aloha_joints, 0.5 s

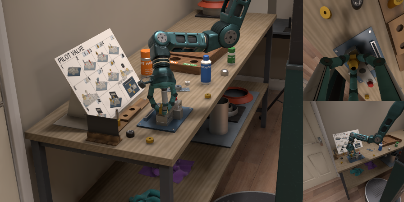R joints -41 14 85 39 -89 107, 334 311 917, -1 0 -100, 45 -89 0, 23, tips 0 -20 153, 17 10 153, -17 10 152. Torso joints 829. Base. Camera -198 1774 1636, 34 -85 -40, -94 -35 -3
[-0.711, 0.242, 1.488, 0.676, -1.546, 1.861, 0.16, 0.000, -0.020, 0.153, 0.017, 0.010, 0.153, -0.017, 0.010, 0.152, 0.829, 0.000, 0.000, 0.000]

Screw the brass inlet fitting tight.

[-0.840, 0.098, 1.681, 0.175, -1.100, 2.875, 0.06, 0.000, -0.005, 0.146, -0.001, -0.001, 0.142, -0.001, 0.000, 0.143, 0.829, 0.000, 0.000, 0.000]
